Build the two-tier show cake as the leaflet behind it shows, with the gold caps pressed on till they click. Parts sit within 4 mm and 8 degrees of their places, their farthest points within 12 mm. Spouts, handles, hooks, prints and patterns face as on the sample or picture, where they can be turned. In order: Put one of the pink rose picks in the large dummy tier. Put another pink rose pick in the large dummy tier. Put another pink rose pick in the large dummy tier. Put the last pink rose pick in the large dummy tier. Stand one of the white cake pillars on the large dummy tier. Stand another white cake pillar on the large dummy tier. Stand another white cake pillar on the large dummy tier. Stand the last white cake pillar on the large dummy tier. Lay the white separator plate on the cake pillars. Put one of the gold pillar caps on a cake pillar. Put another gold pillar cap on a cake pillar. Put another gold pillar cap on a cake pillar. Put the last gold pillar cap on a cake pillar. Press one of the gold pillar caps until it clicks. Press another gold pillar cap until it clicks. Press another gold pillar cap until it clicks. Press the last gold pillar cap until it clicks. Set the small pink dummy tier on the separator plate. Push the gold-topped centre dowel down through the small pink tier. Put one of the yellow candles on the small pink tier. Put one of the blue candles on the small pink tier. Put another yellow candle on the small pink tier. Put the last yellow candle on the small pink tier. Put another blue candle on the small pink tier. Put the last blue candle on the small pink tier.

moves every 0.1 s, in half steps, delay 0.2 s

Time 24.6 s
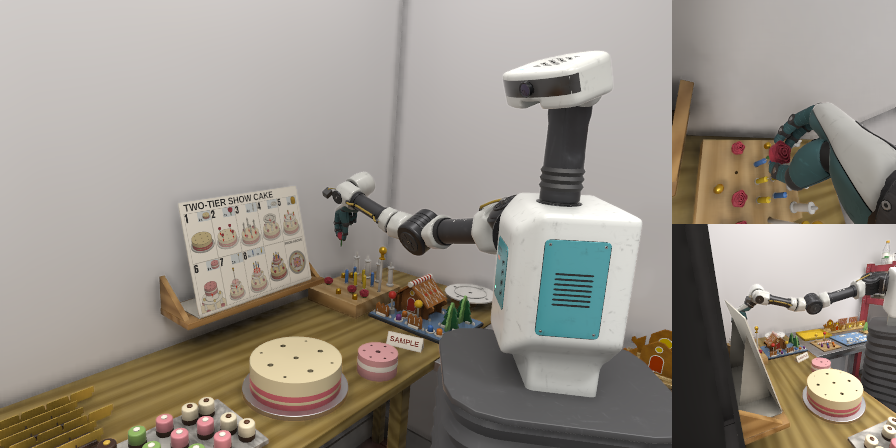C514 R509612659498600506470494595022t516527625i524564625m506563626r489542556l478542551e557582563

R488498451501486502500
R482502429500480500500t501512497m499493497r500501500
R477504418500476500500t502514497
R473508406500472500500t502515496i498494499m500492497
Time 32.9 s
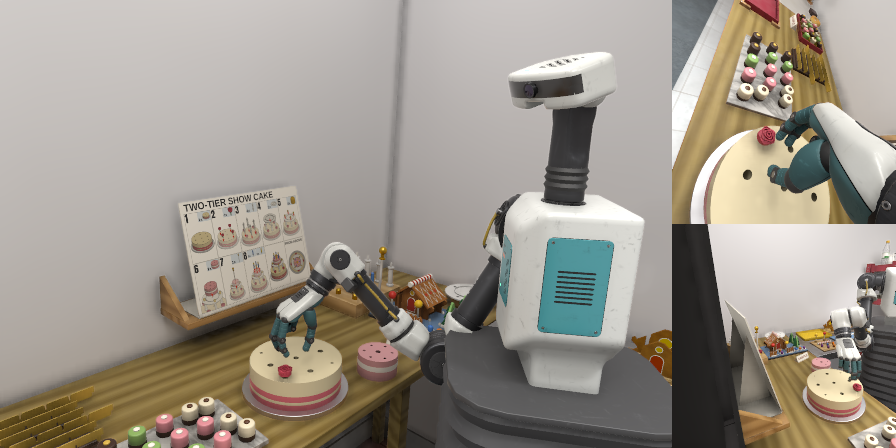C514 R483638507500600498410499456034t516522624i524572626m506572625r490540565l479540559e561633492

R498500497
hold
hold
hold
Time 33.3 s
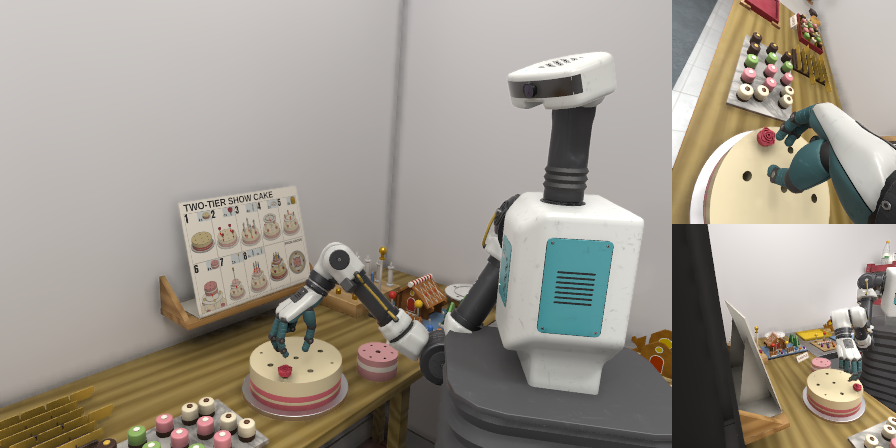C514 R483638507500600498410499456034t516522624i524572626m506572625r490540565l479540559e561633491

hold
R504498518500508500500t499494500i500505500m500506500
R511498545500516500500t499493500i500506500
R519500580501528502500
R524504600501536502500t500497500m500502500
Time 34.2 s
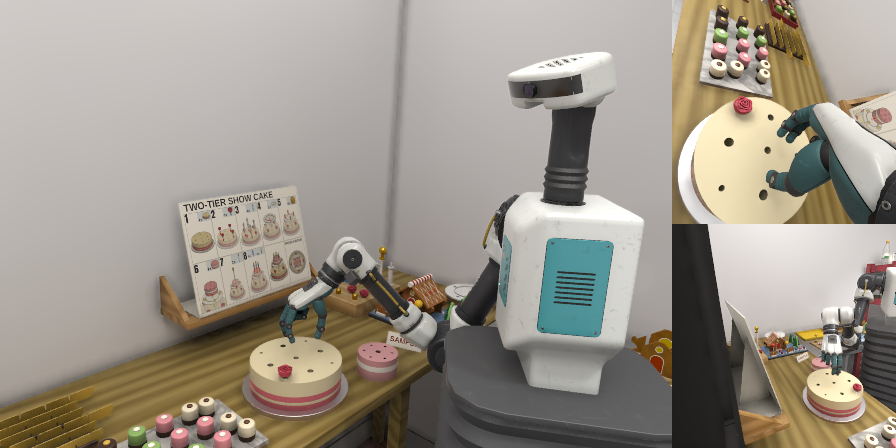C514 R488638526499600499403499477047t515516624i524578626m506578625r490540565l479540559e570635511

R526510615501540502500
R526512615501540502500
R525512616503542501500
R524512615503542501500
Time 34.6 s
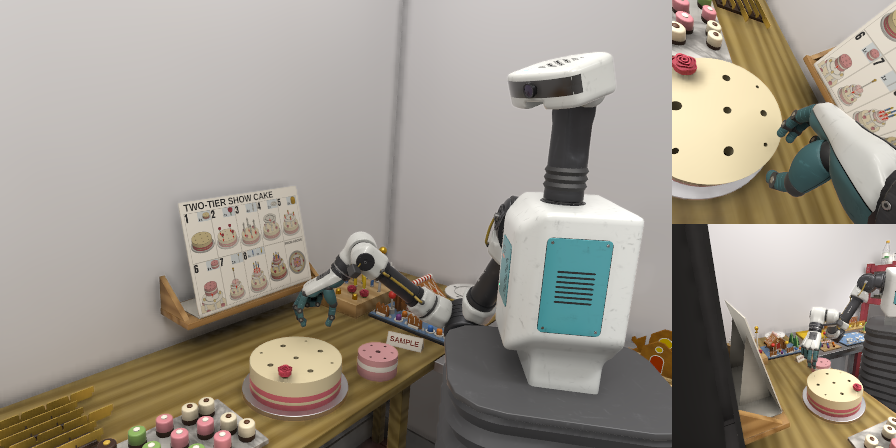C514 R494639548498600499400498504047t515515624i524578626m506578625r490540565l479540559e585630535

R524512615504542502500
R525512616504540502500
R527512617503540501500
R526510615501542502500
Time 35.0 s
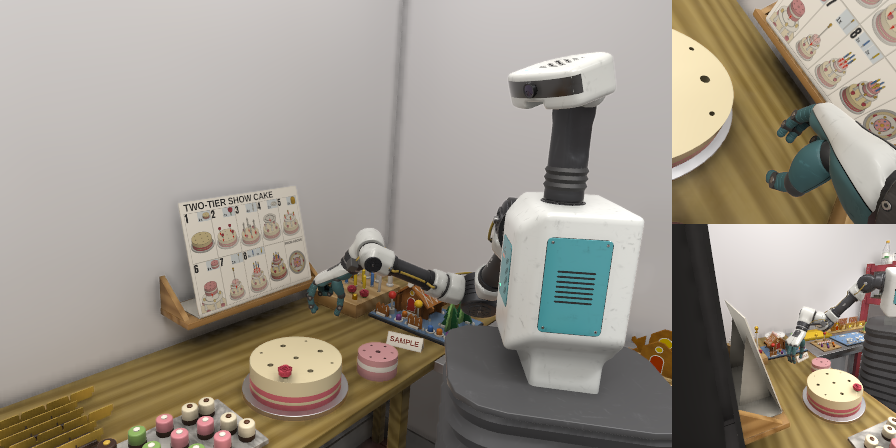C514 R499641571497600501405497530047t515515624i524578626m506578625r490540565l479540559e598618553

R526512618501542502500
R526512618503542501500
R526512618503542501500
R527512617503542501500
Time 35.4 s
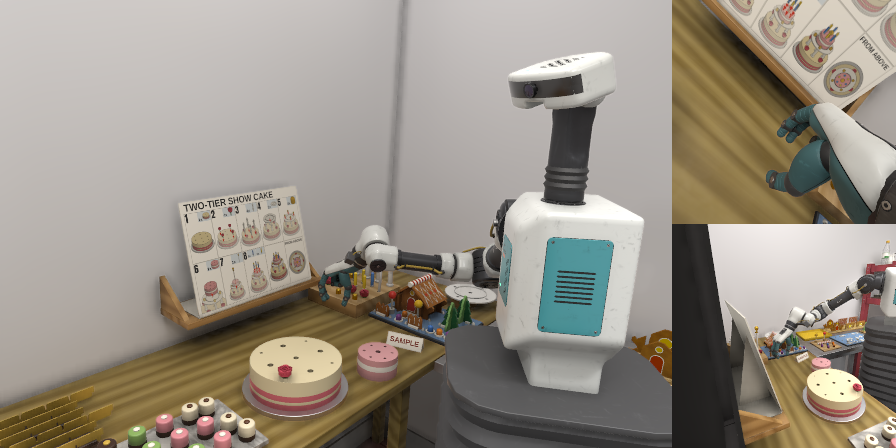C514 R505642593496600502416496554047t515515624i524578626m506578625r490540565l479540559e605604564

R527512617503542501500
R527510617503540501500
R528512614503540501500
R528512614503540501500
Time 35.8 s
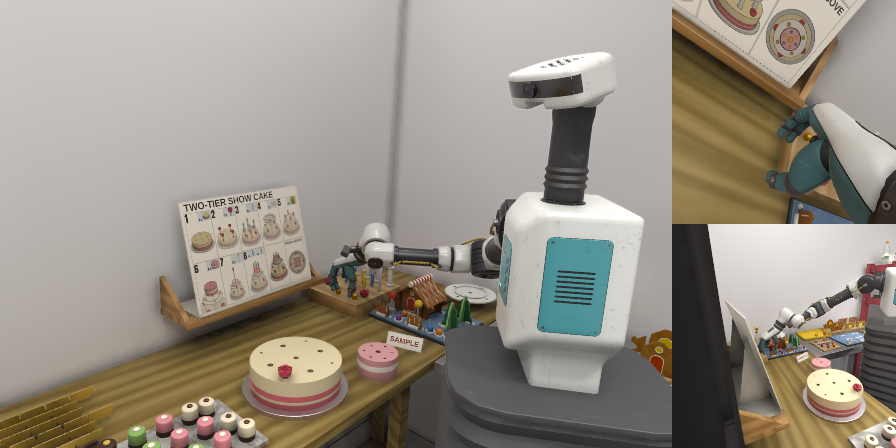C514 R511644617496600504434495575047t515515624i524578626m506578625r490540565l479540559e604600567

R527516613502540499500
R526518604502538499500
R519528573502530499500
R511532540502520499500
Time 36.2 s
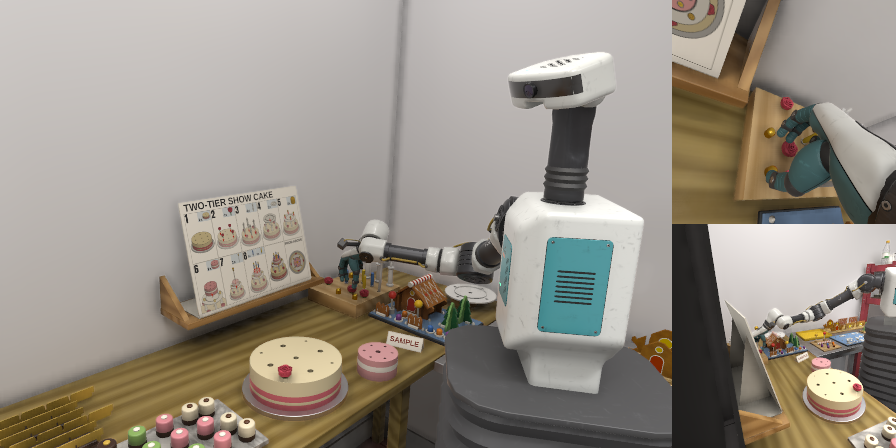C514 R517646640497600506456493590047t515515624i524578626m506578625r490540565l479540559e594603565

R503524512
R499510498
hold
hold
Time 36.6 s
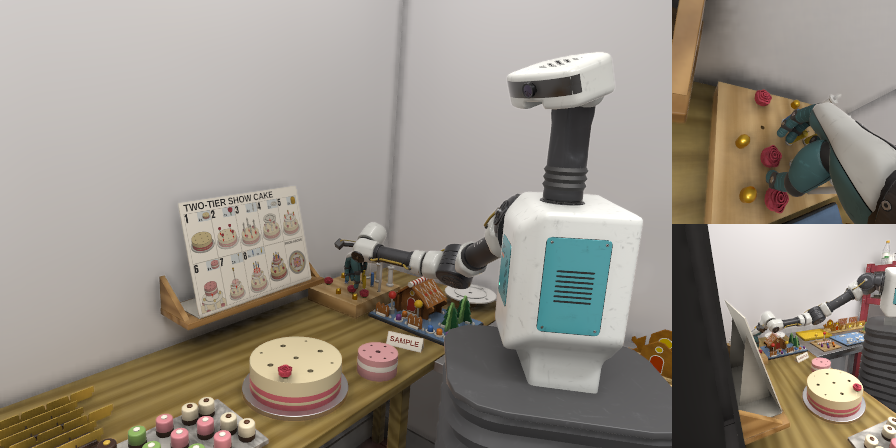C514 R519651651498600506470494595047t515515624i524578626m506578625r490540565l479540559e582605563

R495514491t500506500i500494500m500495500
R495528491
R496532490t500506500i500494500m500495500
R500520493t500505500i500494500m500495500
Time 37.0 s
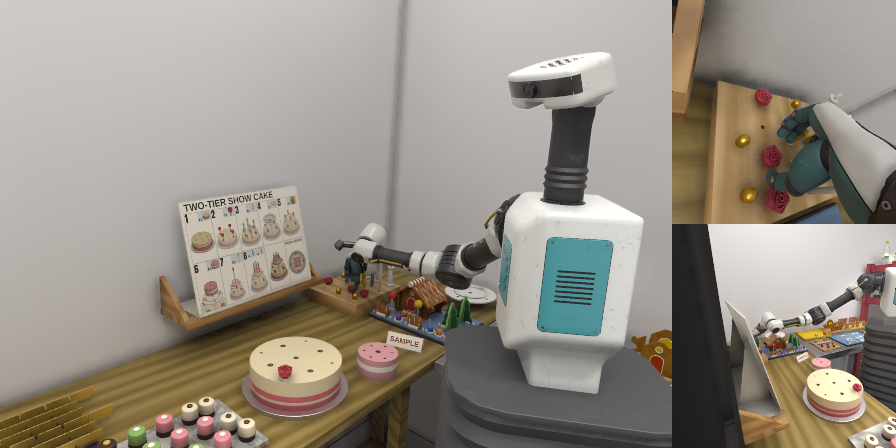C514 R519651651498600507470493595046t515516624i524577626m506577625r490540565l479540559e582605562

R500508493t500504500i500494500m500495500
R500504493t500504500i500494500m500495500
Rt500504500i500494500m500495500
Rt500505500i500494500m500495500
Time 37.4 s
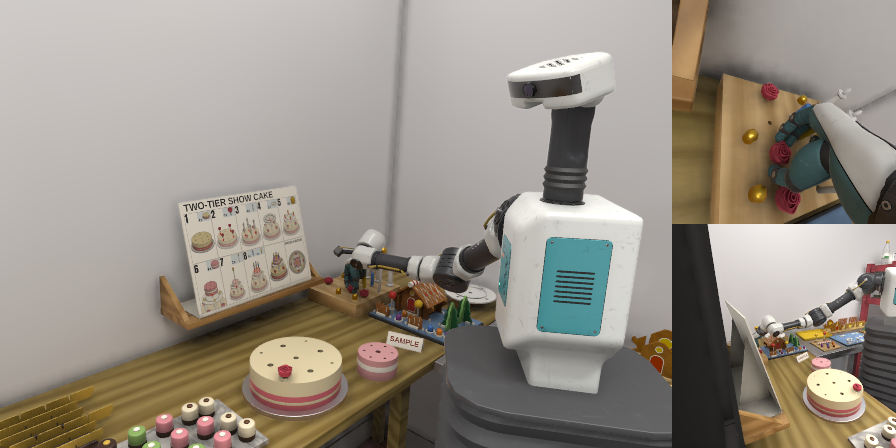C514 R519656650498600507470493595030t515524625i524567626m506569625r490540565l479540559e581607561

Rt500505500i500499500m500495500
Rt500502499i499497499m500499499
Rt501507498i499494498m500497498l500500499
Rt501512497i499491498m500495498r500500497l500500497
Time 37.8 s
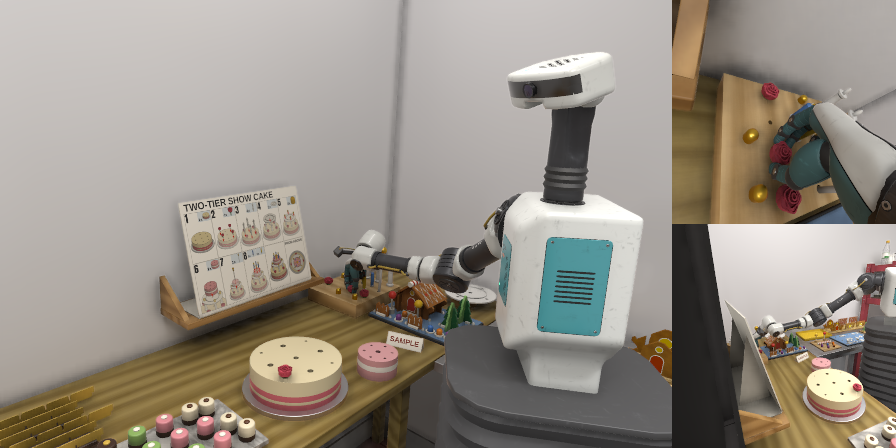C514 R519656650498600507470493595024t515526625i524565626m506565626r490540565l479540559e581607561

Rt501511497i499493498
R500488496r500500497
R500472496i498493498r500500497l501501498
R498452489500496500500m500495498l501501498
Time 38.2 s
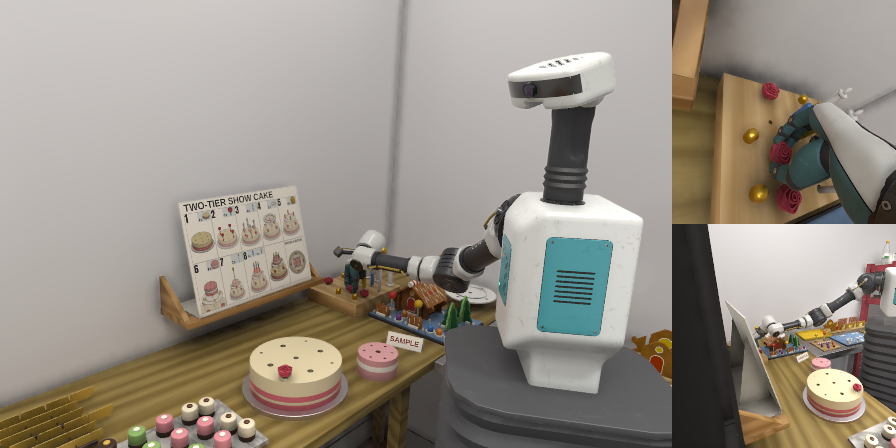C514 R519656650498600507470493595022t515527624i524564626m506565625r490540563l479540557e581607561

R493440476500490500500t501511497r500500497l501501498
R484442451500480500500t501512497r500501497l500500498
R473456418500470500500l500500498
R465472393500462500500t502513497i499492498r500501497l500500498
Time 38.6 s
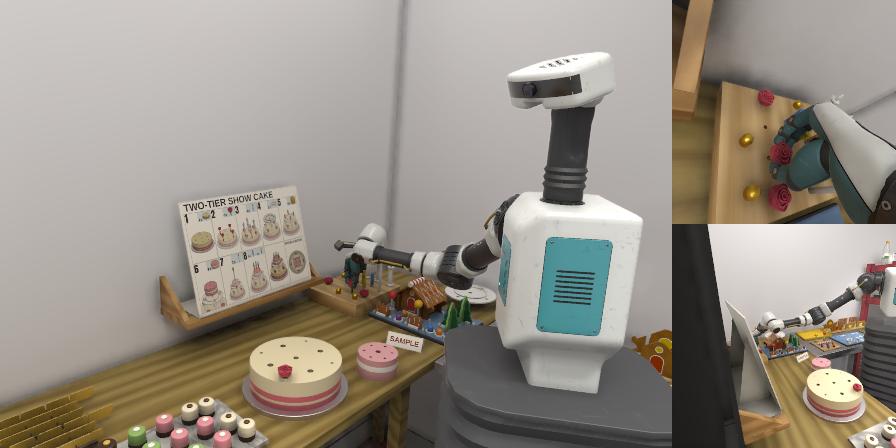C514 R519649649498600507468493594022t515527624i524564626m506565625r490540560l479541555e585605563

R461484379499460498500t502515497m500494498l500501498
R460488374497458499500r500501498
R460492374497458499500i499491497l500501499
R461494376497458499500t502514496r500502499
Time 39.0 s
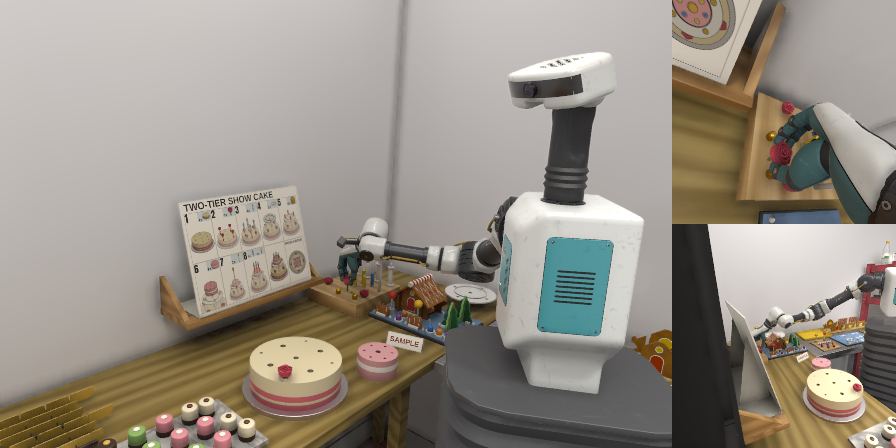C514 R513642629496600507446492584022t515527624i524564626m506565625r490541557l478541552e600601567

R461496376497458499500
R461498376498458501500
R462498373498458501500
R464498372498458501500
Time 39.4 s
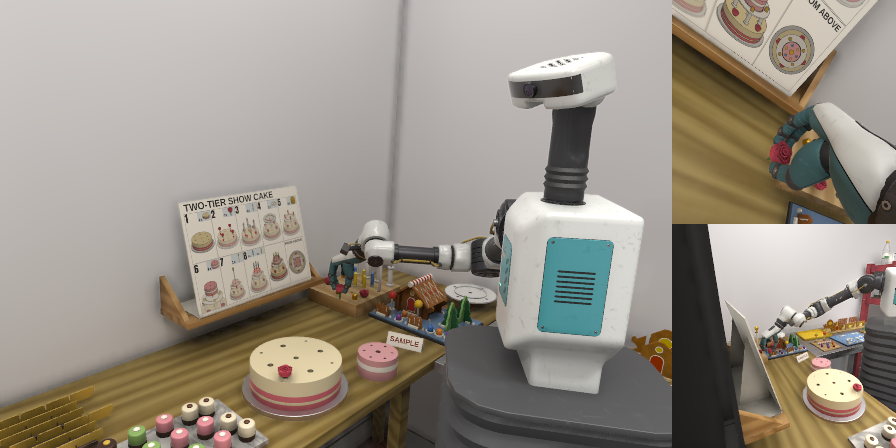C514 R507641606495600505425493566022t515527624i525563626m507565625r490543556l478542551e606599567

R467496374499458498500
R469496373499458498500
R473498371500458500500
R475498372500458500500
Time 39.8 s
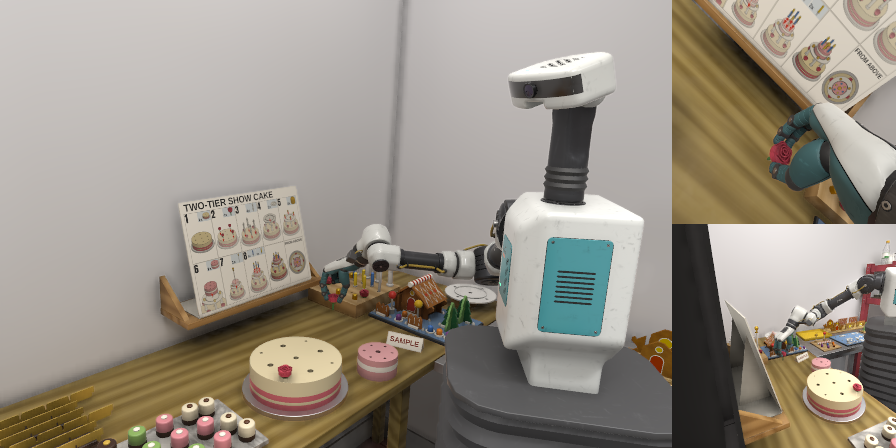C514 R503639586493600503412493547022t515527624i525563626m507565625r490543556l478542551e606605564

R481496373500460500500
R484496371500460500500
R487496372500460500500
R491498371500458500500
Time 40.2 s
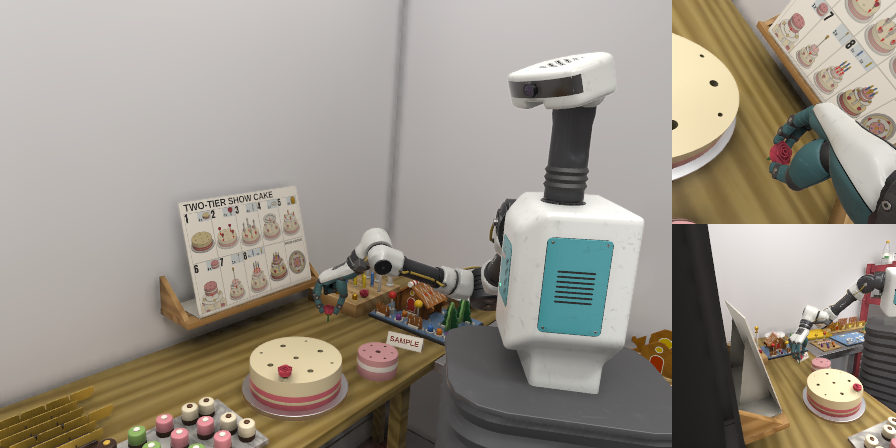C514 R500638562493600502403493521022t515527624i525563626m507565625r490543556l478542551e601618553

R497498373500458500500
R504500373500460500500
R510500374500460500500
R512504394500466500500
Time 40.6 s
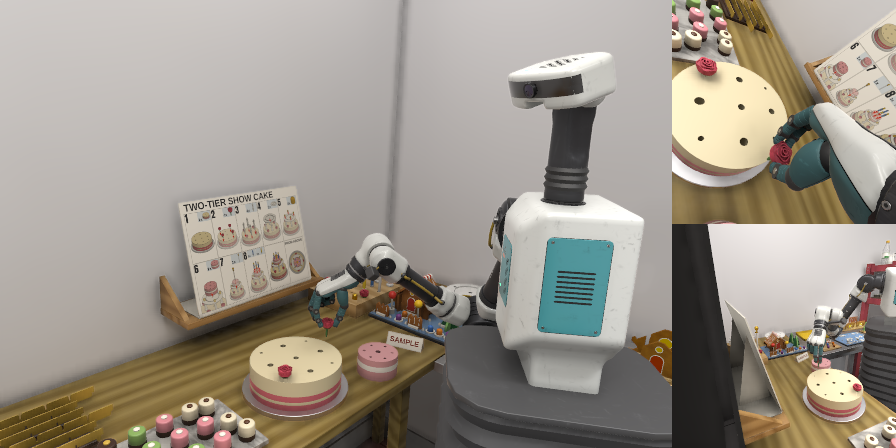C514 R501637536492600499401492491022t515527624i525563626m507565625r490543556l478542551e592635528

R510512421500476500500
R506516452502486499500
R500512477
R495506491500498500500
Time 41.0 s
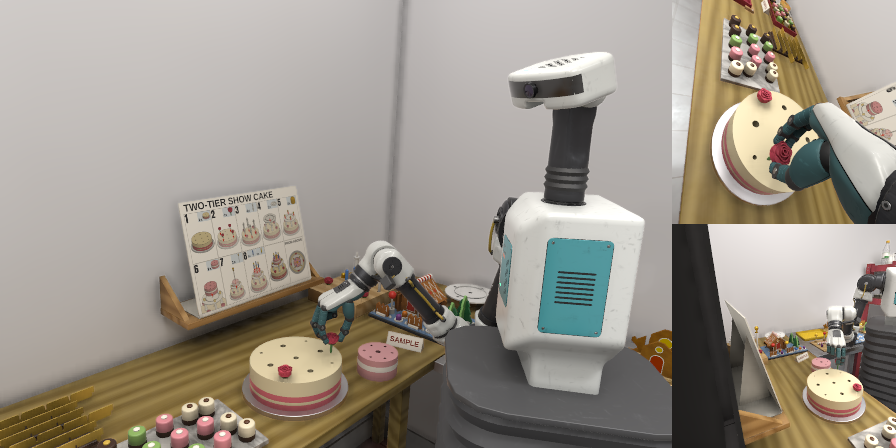C514 R504638518493600498404492472022t515527624i525563626m507565625r490543556l478542551e588640509

hold
R494502494
Rt503515496i498492498
R491506494500500496500
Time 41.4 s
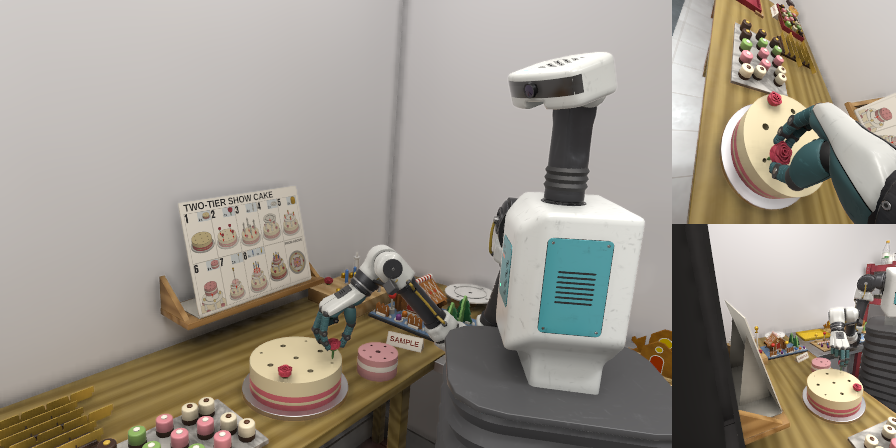C514 R505639517493600497405492470022t515527624i525563626m507565625r490543556l478542551e588640508

R490510495499500491500
R490518495
R492522495
R495530496
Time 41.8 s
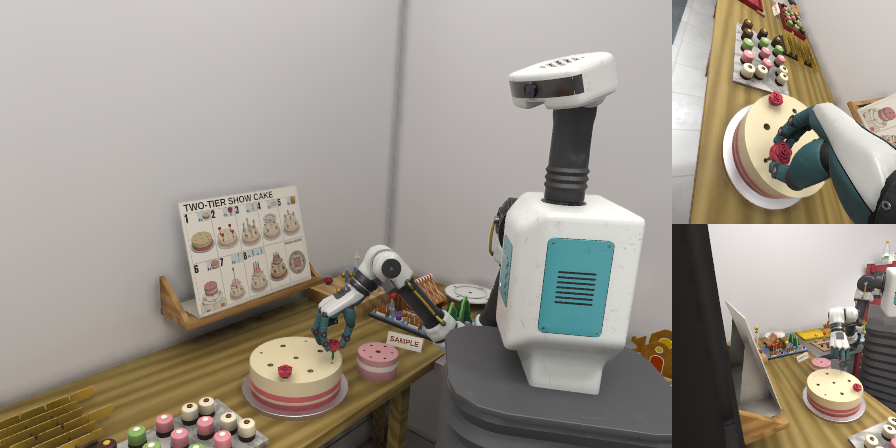C514 R504640517496600496405496469022t516527624i524564626m507565625r490543556l478542551e586640508

R497534495
R497536495
R497534495
R495524496
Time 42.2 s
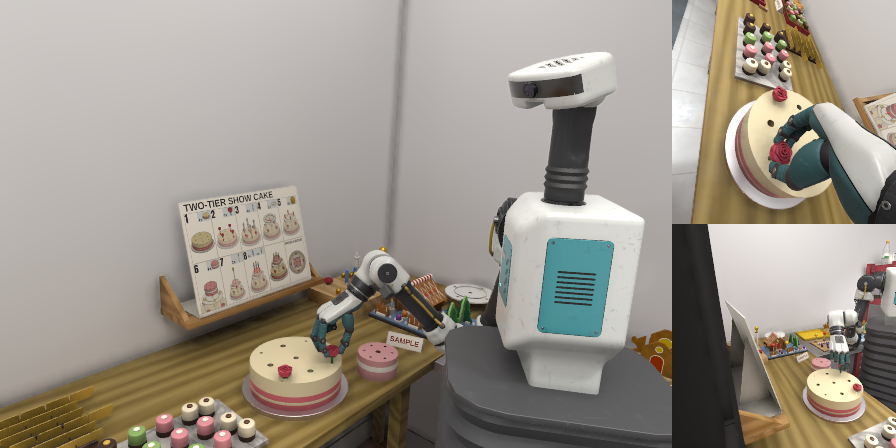C514 R504644517497600497405496470022t516527624i524564626m507564625r490543556l478542551e589640507

hold
hold
hold
R497504495t501511497i499493498m499496498
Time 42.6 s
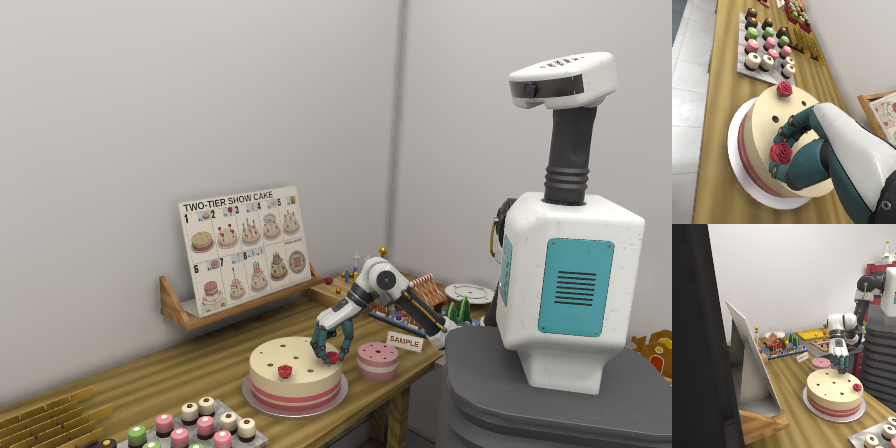C514 R504647517497600497405496470022t516527624i524564626m506565625r490543556l478542551e591641506

R495502496t500504499i500498499m500499499
Rt500499500i500501500m500501500
Rt500497500i500503500m501503500
Rt500495500i500505500m500505500
Rt500494500i499508499m500506500r500500503l501498502
Rt500497500i499506499r500499504l500499503
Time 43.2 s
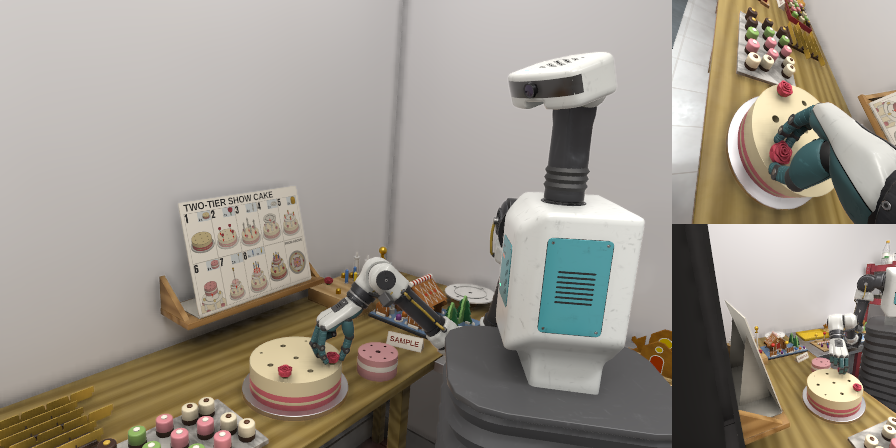C514 R504647517497600496405496470026t515525624i525566626m507567625r490543556l478542551e591641506

Rt499500500i499503500m500502500r500498507l501498506
Rt500501500r499499504
Ri500499500r499501504l500500503
Rr500500502l500500502
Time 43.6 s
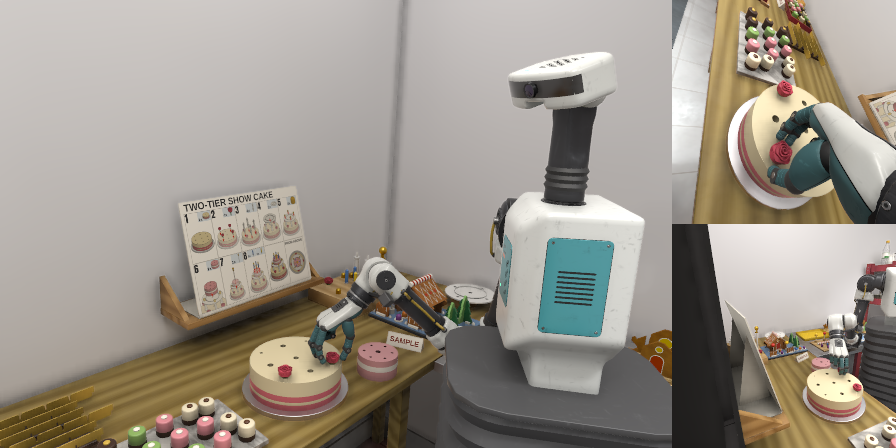C514 R504647517497600497405496470035t515522624i524573625m507572625r490541562l479540557e591641506

Ri500499500r500500502l500500502
hold
Rr500499501
Rr500499501
R495492496502502499500t500494500i500507500m500506500
R493472497502504499500r500500501
R493460516500512500500r500500501
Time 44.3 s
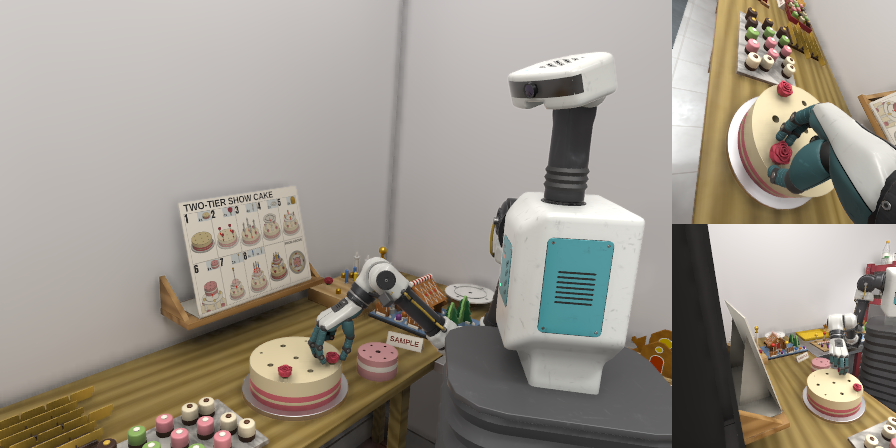C514 R504647517497600497405496470035t515522624i524571625m507572625r490541565l478540559e590641506

R493464546501524502500
R497480575503534501500t500499500
R500490587503540501500
R500496592502540499500
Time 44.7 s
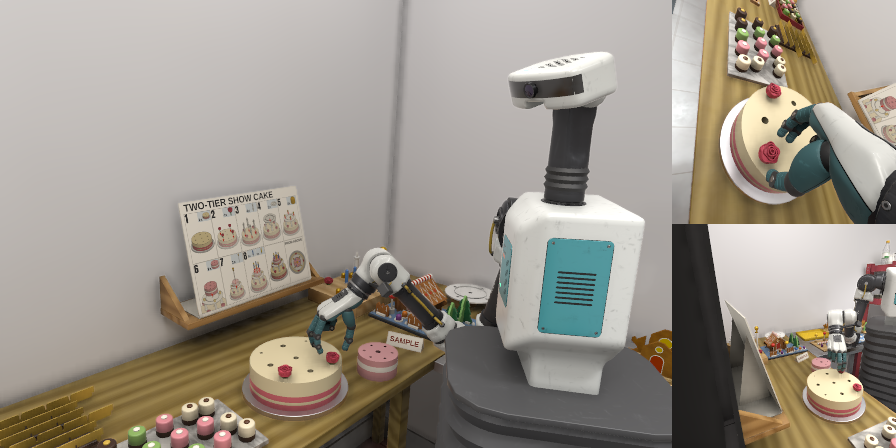C514 R504641521497600497403496477047t515516624i524578626m507578625r490540566l478540559e589639512

R499500590500540500500
R499502590501542502500
R499502590503542501500
R499502590503542501500
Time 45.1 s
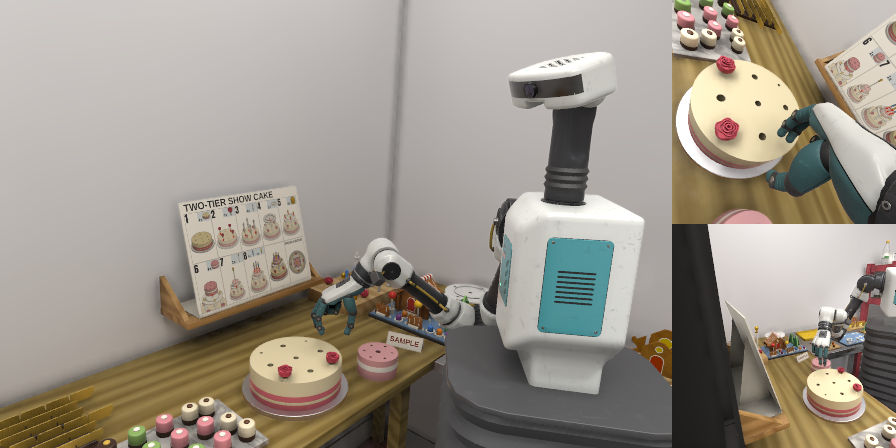C514 R505640541496600498400496505047t515516624i524578626m507578625r490540566l478540559e600629539

R500504592503542501500
R502506591503542501500
R504506591503542501500
R503506589503542501500
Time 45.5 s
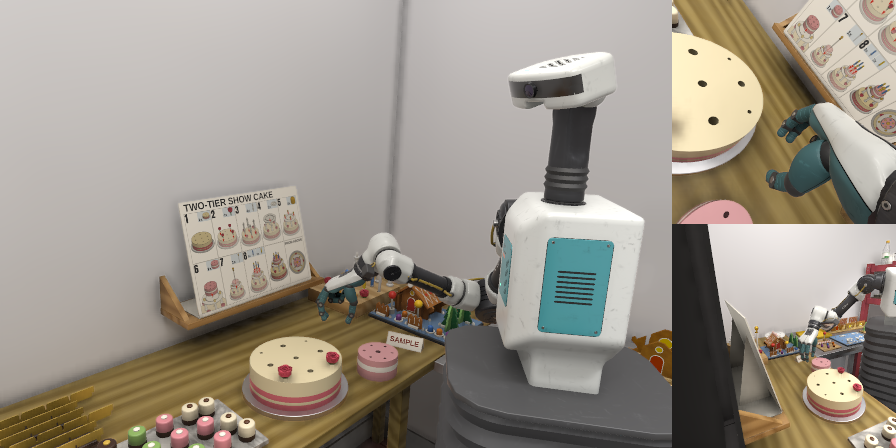C514 R507640559496600500405496532047t515516624i524578626m507578625r490540566l478540559e607617554

R504508591503542501500
R504508591502542499500
R504508591502540499500
R506508590502540499500
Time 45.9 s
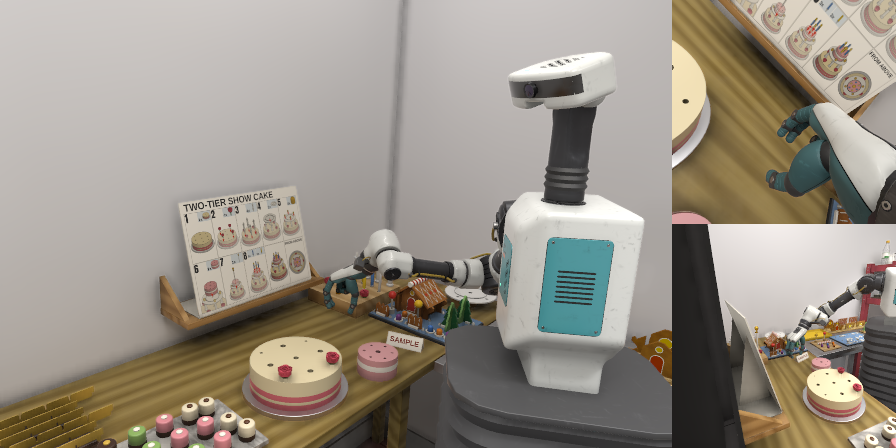C514 R509640577495600502417495556047t515516624i524578626m507578625r490540566l478540559e610604564

R509508591503542501500
R512508591503542501500
R516510591502542499500
R518510590502542499500
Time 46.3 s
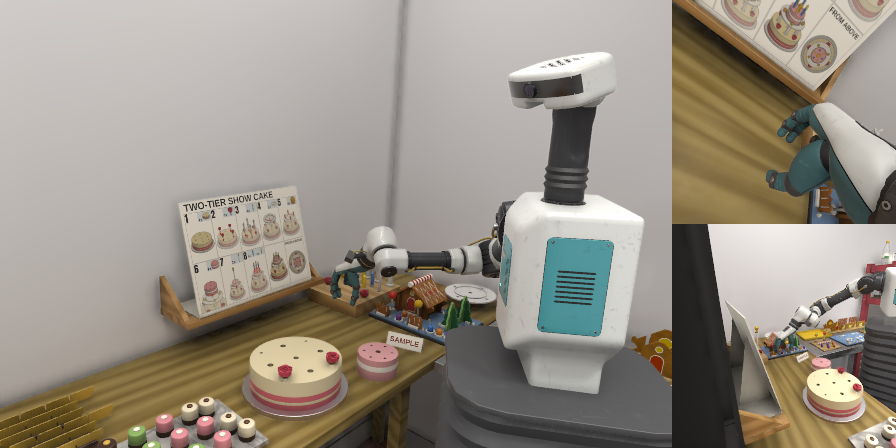C514 R512641593496600503432495573047t515516624i524578626m507578625r490540566l478540559e610598567

R521510591502542499500
R522510590502542499500
R527508589502540499500
R529510585502540499500
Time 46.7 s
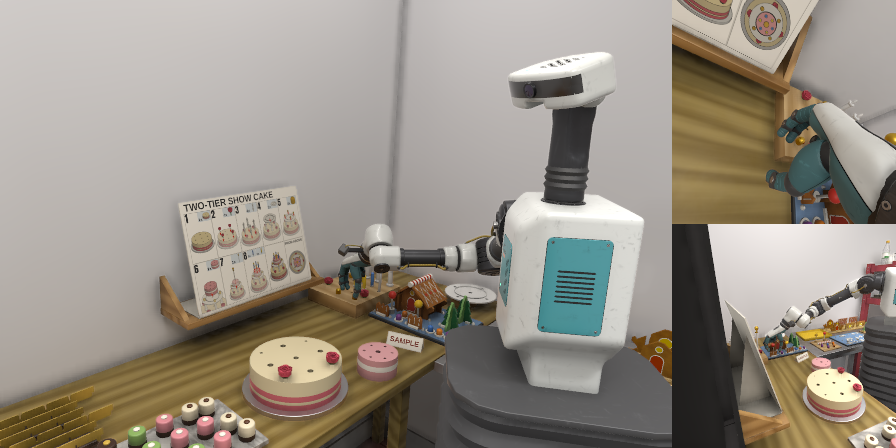C514 R517642613497600505458495591047t515516624i524578626m507578625r490540566l478540559e606599567

R532512586502540499500
R531518582502540499500
R534524578502540499500
R528530560502534499500
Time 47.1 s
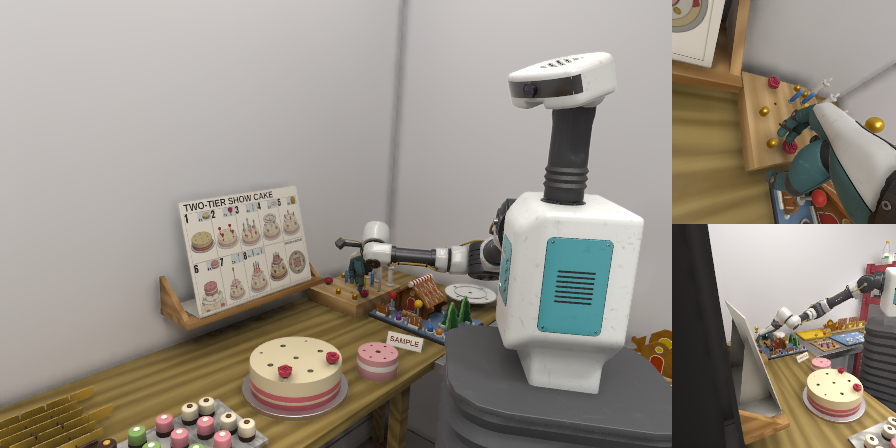C514 R523644628499600506480494598047t515516624i524578626m507578625r490540566l478540559e602602566

R519536535502524499500
R507532512502512499500
R503520501
hold
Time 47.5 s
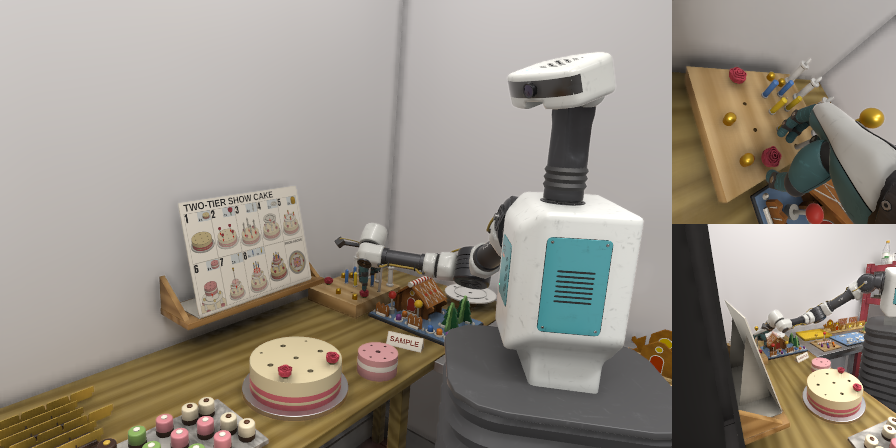C514 R529650641500600506503494600047t515516624i524578626m507578625r490540566l478540559e592607563

R498500497502500499500
hold
hold
R495514496t500505500i500495500m500496500
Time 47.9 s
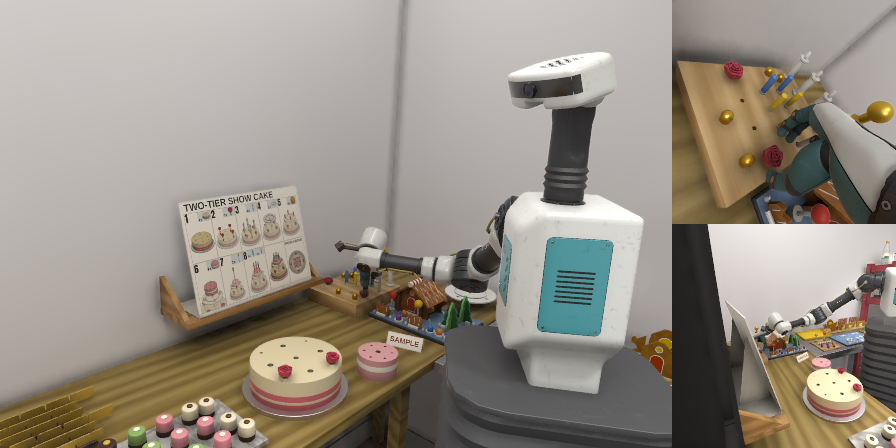C514 R529651642501600507504493600047t515516624i524578626m507578625r490540566l478540559e592607562

R497526495
R497530495t500505500i500495500m500496500
R498522497t500504500i500495500m500496500
R497512495t500504500i500495500m500496500
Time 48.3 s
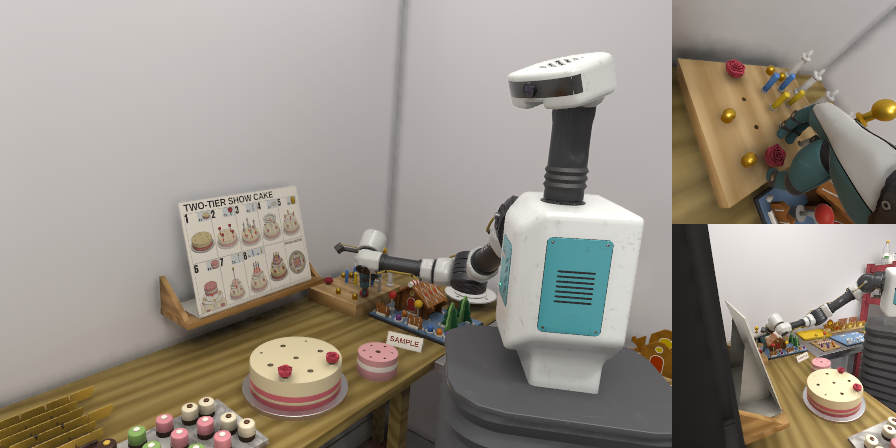C514 R529653642501600507504493600041t515519624i524575626m507575625r490540566l478540559e591609561

Rt500504500i500494500m500496500
Rt500504500i500494500m500496500
Rt500504500i500494500m500496500
Rt500504500i500494500m500496500
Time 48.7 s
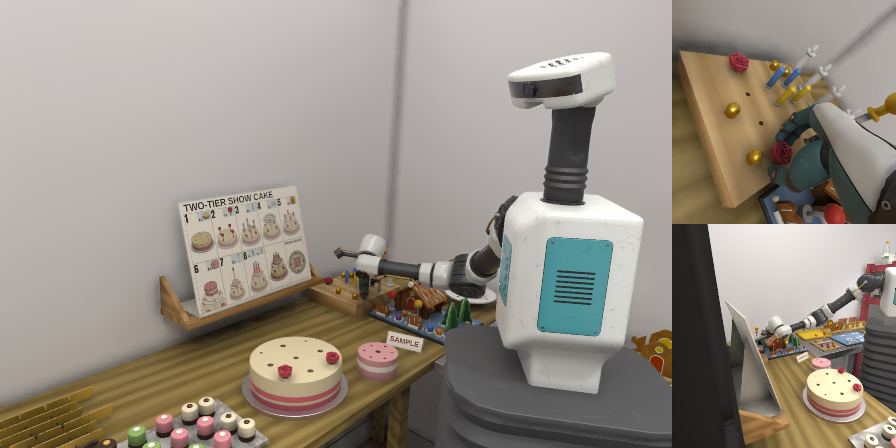C514 R529656641501600507504493600030t515524624i524568626m506570625r490540566l478540559e590610560

R498500497500500500500t500504500i500499500m500496501
Rt500499500m500496500
Rt500504499i499496499m500499499
Rt500509498i499492498m500497498r500500497l501500498
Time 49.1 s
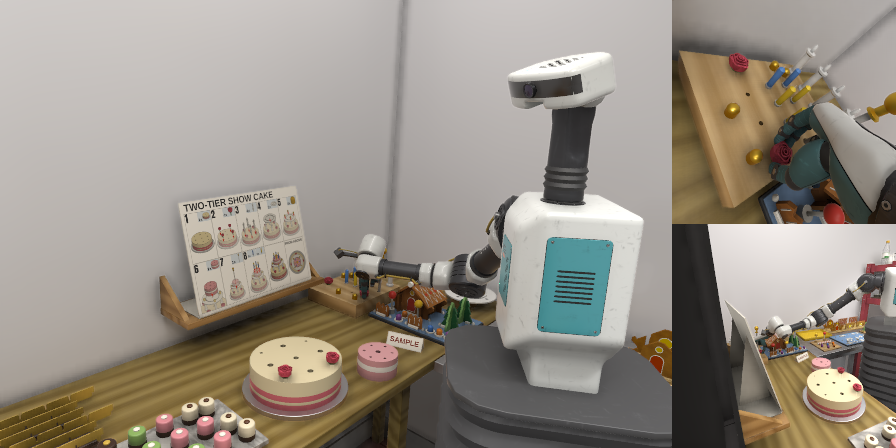C514 R529656641500600507504493600024t515526625i524565626m507566626r490540566l478540559e590610560

Rt501512497
Rm500496498r500500497l501500497
R500500496i499493498r500500497
Rr500500497l500500498
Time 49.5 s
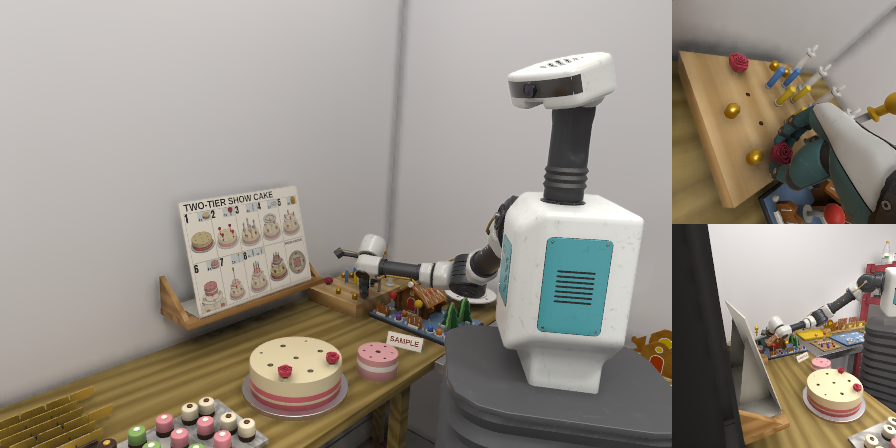C514 R529656641500600507504493600023t515527624i524564626m507566625r490540564l479540558e590610560

Rm499495499r500500497l500500498
Rr500500497l500500498
Rt501511497l500501498
Ri498492498r500501497l500501498
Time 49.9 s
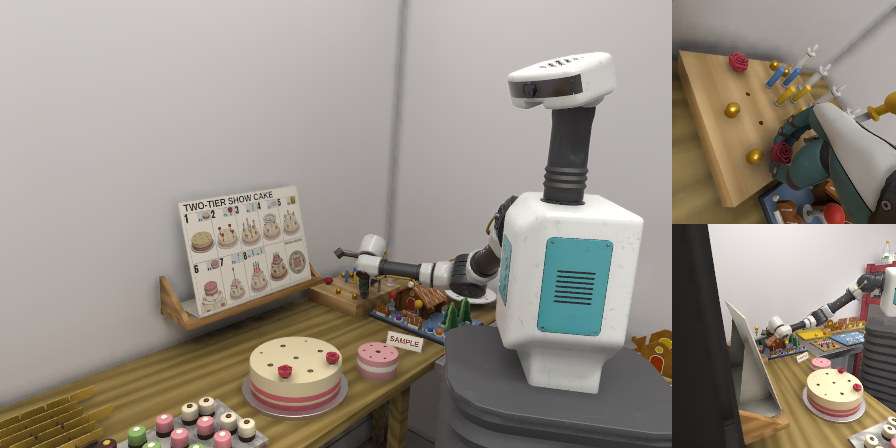C514 R529656641500600507504493600022t515528624i524564626m506566625r490540560l479540555e591610560

R498490497t502512497m500495498l500501498
R498474497l500501498
R497452495500496500500r500501499
R494436490500492500500t501513497i499491497
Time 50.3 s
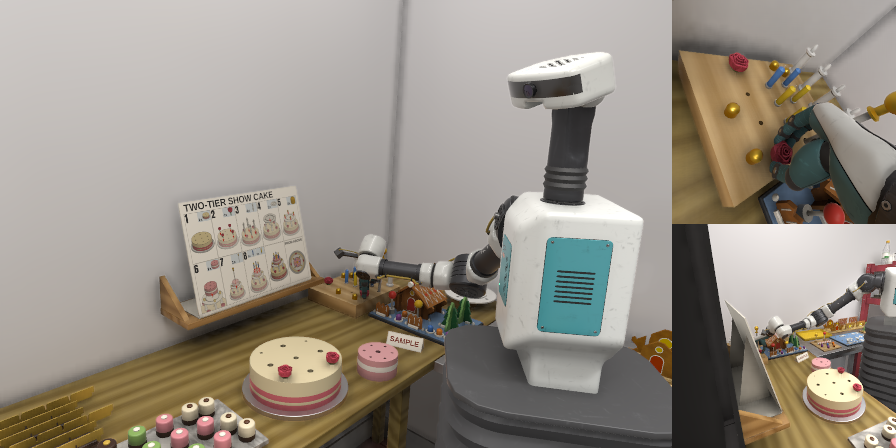C514 R529656641500600507504493600022t515528624i524564626m506566625r490541558l478541553e591610560

R484426474500484500500r499501499
R468428447500474500500m500495498r499501499
R451438420500466500500t502514496
R440452403499462498500t502515496r500501499
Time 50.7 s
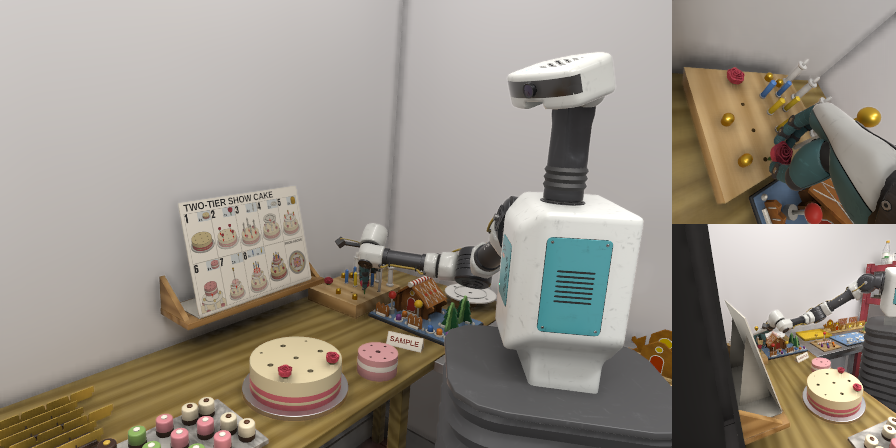C514 R528646640500600507500493600022t515527624i524563626m506565625r490542557l478542551e595604565

R434466397499460498500m500495498
R432478396497460499500
R431484395497460499500
R430486393498462501500
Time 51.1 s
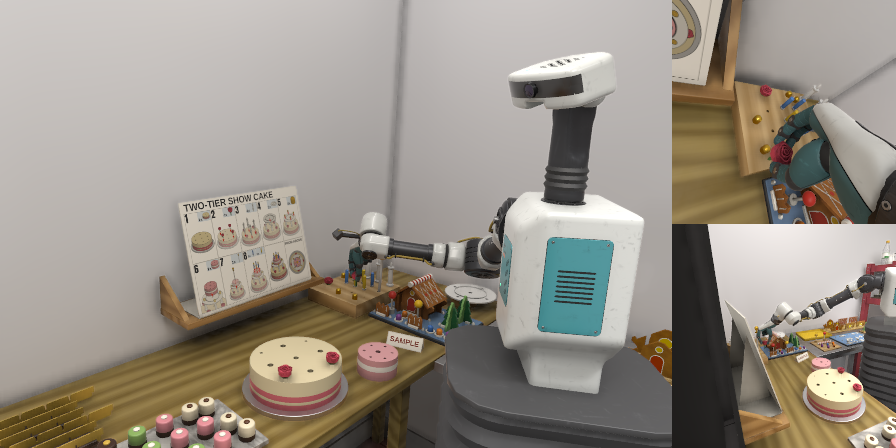C514 R519635624498600508477492597022t515528624i524563625m506565625r490543556l478542551e600600567

R431488395500462500500
R431490395500462500500
R432492396500462500500
R431492395500462500500
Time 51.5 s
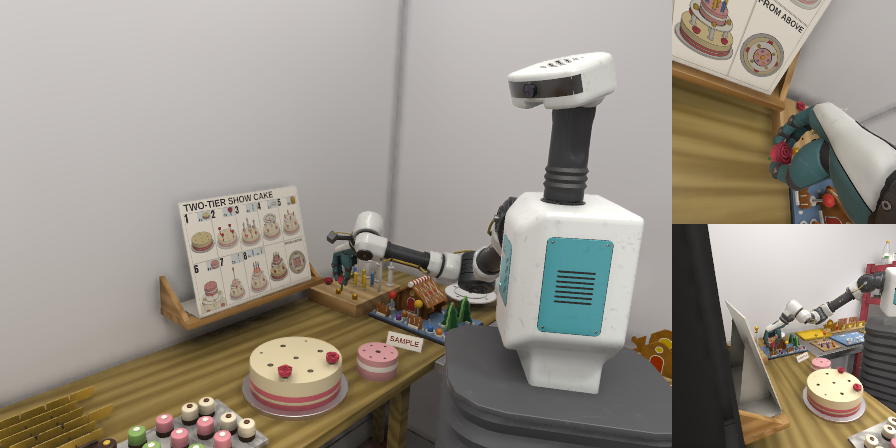C514 R507632602496600506451493587022t515528624i524563625m506565625r490543556l478542551e592613558

R432494396500462500500
R433494395500462500500
R434496397500462500500
R435498394500462500500
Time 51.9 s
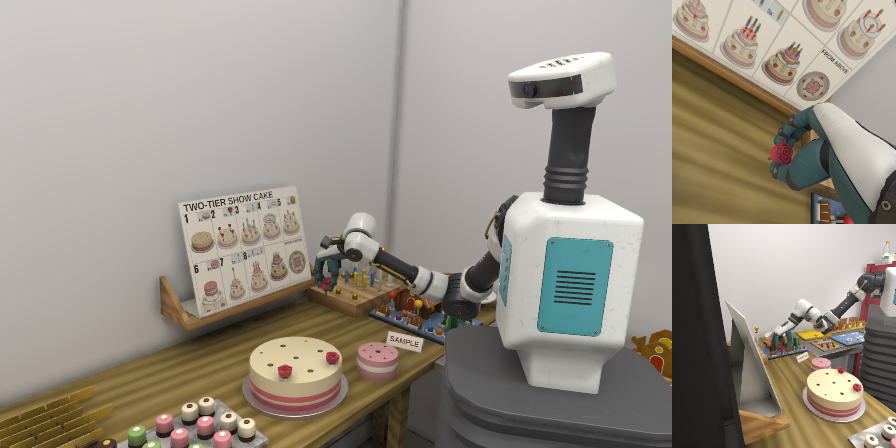C514 R496630585495600505433493574022t515528624i524563625m506565625r490543556l478542551e582622547

R433498395500462500500
R433500395500462500500
R434500397500462500500
R435504394500462500500
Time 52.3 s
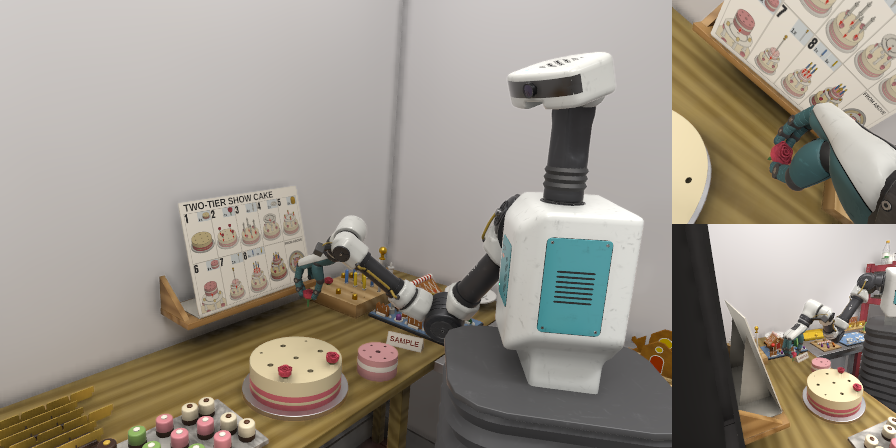C514 R484629563494600503415493553022t515528624i524563625m506565625r490543556l478542551e566629526

R436506396500462500500
R436512396500462500500
R436518401500462500500
R439530404500464500500
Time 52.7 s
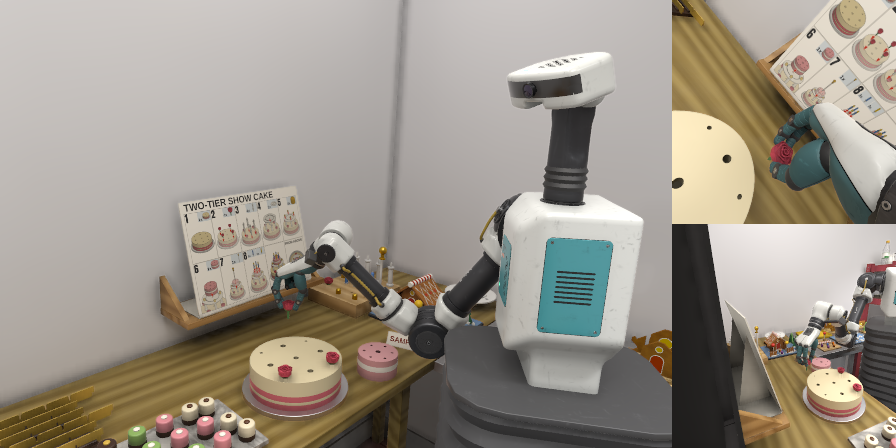C514 R474629546493600502406493533022t515528624i524563625m506565625r490543556l478542551e557629513

R450540423500470500500
R470548451500478500500
R486540478499486503500
R496526493
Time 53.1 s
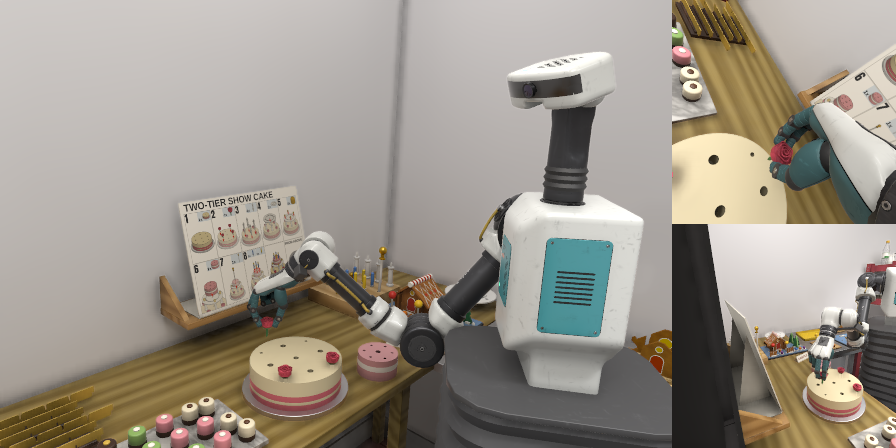C514 R462635527494600501401494508022t515528624i524563625m506565625r490543556l478542551e551628498

hold
hold
hold
hold
